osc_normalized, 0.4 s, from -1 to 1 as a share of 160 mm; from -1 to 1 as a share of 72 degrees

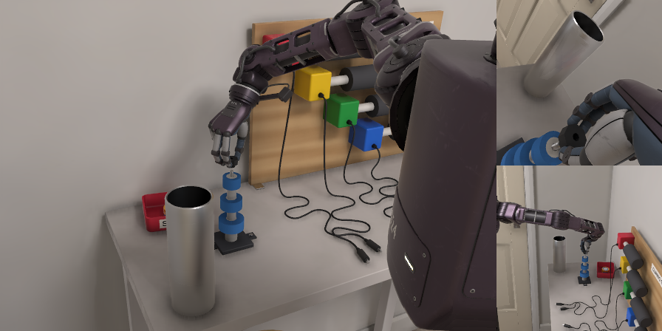R 319 -521 208, 0 0 -100, 59 80 0, 21, tips 13 23 105, 21 56 105, 5 57 105, -8 36 47, -18 35 43. Base. Camera 255 379 642, 3 -89 -45, -100 -4 2

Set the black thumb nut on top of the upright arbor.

[-0.005, -0.002, -0.104, 0.000, 0.000, 0.000, 0.86, 0.000, 0.000, 0.000, 0.000, 0.000, 0.000, 0.000, 0.000, 0.000, 0.000, 0.000, 0.000, 0.000, 0.000, 0.000, 0.000, 0.000, 0.000]
